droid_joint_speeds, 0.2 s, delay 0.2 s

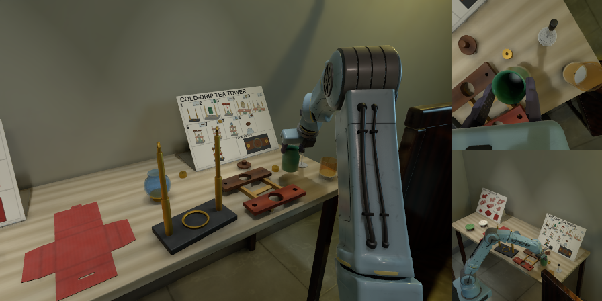R joints 35 28 -5 91 8 39 141, 556 -365 119, 45 -19 -87, -39 -92 0, 51. Torso joints 308. Camera -17 282 477, 78 -48 -40, -52 -85 -1

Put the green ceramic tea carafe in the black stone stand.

[0.00, -0.16, -0.02, -0.48, -0.30, 0.85, -0.35, 0.42, 0.000]
